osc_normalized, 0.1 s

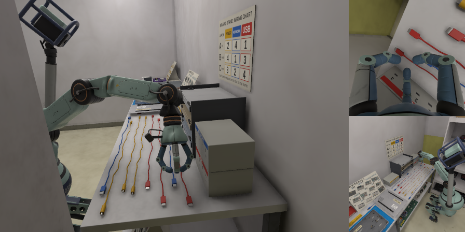R 580 -401 74, -1 -46 -89, 2 89 -46, 27, tips 0 -22 133, 18 11 133, -18 11 133. Base. Camera 536 -974 448, 8 95 -31, 99 -10 -6

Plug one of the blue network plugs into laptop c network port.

[0.029, -0.047, -0.063, -0.011, -0.007, 0.015, 0.62, 0.000, 0.000, 0.000, 0.000, 0.000, 0.000, 0.000, 0.000, 0.000, 0.000, 0.000, 0.000]
